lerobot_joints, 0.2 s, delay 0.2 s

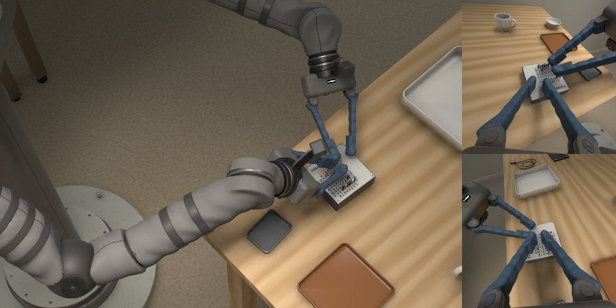R joints 33 16 -28 86 -159 66 -29, 712 -80 78, 64 47 -61, 59 -81 -1, 10. L joints 58 8 -52 37 -96 64 -93, 731 -30 53, 24 -81 -54, -96 -28 0, 14. Camera 564 -750 1315, -4 49 -87, 100 4 -2
{"right_j1.pos": 32.8, "right_j2.pos": 16.1, "right_j3.pos": -27.6, "right_j4.pos": 85.7, "right_j5.pos": -159.5, "right_j6.pos": 65.9, "right_j7.pos": -28.9, "right_grip.pos": 8, "left_j1.pos": 57.9, "left_j2.pos": 8.0, "left_j3.pos": -52.1, "left_j4.pos": 36.8, "left_j5.pos": -96.0, "left_j6.pos": 63.6, "left_j7.pos": -92.5, "left_grip.pos": 11}

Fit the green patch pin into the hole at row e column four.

{"right_j1.pos": 44.2, "right_j2.pos": 19.0, "right_j3.pos": -42.9, "right_j4.pos": 79.3, "right_j5.pos": -164.9, "right_j6.pos": 66.2, "right_j7.pos": -6.6, "right_grip.pos": 8, "left_j1.pos": 57.6, "left_j2.pos": 7.2, "left_j3.pos": -52.3, "left_j4.pos": 34.6, "left_j5.pos": -96.1, "left_j6.pos": 63.6, "left_j7.pos": -93.7, "left_grip.pos": 11}
